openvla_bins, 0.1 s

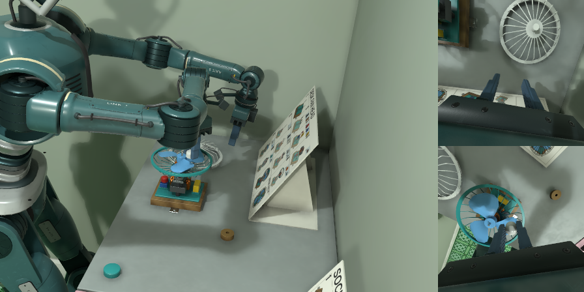R -76 16 1486, -8 88 46, 59 41 -69, 23. L 47 -26 1721, -25 84 48, 21 -44 87, 47. Base. Camera 882, 8 -88 -46

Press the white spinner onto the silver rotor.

123 124 136 128 127 128 0 128 128 128 128 128 128 109 128 128 128
